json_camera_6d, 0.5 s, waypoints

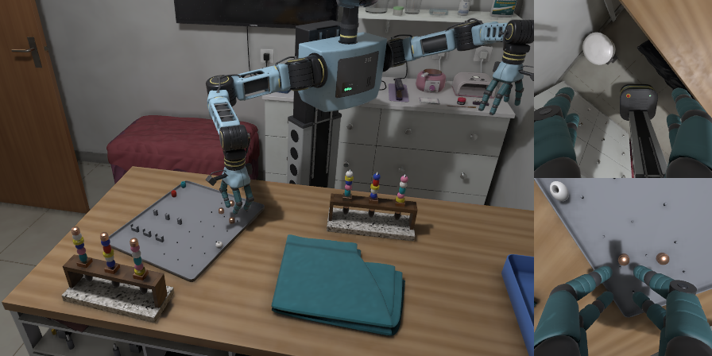R -90 80 1307, 0 86 52, -58 -42 70, 24, tips 19 -20 131, 19 20 131, -19 20 131, -19 -21 131. L 729 -231 1372, 1 85 52, -84 29 -47, 112, tips 19 66 131, 19 -66 131, -19 -66 131, -19 66 131. Base. Camera 1657, 0 -85 -52
{"right": {"position": [-0.090, 0.080, 1.307], "rotation": [-0.815, 0.302, -0.494, -0.579, -0.418, 0.700], "gripper": 0.024, "thumb": [0.019, -0.020, 0.131], "index": [0.019, 0.020, 0.131], "middle": [-0.019, 0.020, 0.131], "ring": [-0.019, -0.021, 0.131]}, "left": {"position": [0.729, -0.231, 1.372], "rotation": [0.549, 0.433, -0.715, -0.836, 0.290, -0.467], "gripper": 0.112, "thumb": [0.019, 0.066, 0.131], "index": [0.019, -0.066, 0.131], "middle": [-0.019, -0.066, 0.131], "ring": [-0.019, 0.066, 0.131]}, "base": [0.000, 0.000, 0.000]}

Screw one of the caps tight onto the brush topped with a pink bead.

{"right": {"position": [-0.089, 0.116, 1.330], "rotation": [-0.830, 0.292, -0.475, -0.557, -0.429, 0.711], "gripper": 0.024, "thumb": [0.019, -0.021, 0.131], "index": [0.019, 0.021, 0.131], "middle": [-0.019, 0.020, 0.131], "ring": [-0.019, -0.021, 0.131]}, "left": {"position": [0.728, -0.231, 1.372], "rotation": [0.549, 0.432, -0.716, -0.836, 0.289, -0.467], "gripper": 0.112, "thumb": [0.019, 0.066, 0.131], "index": [0.019, -0.066, 0.131], "middle": [-0.019, -0.066, 0.131], "ring": [-0.019, 0.066, 0.131]}, "base": [0.000, 0.000, 0.000]}
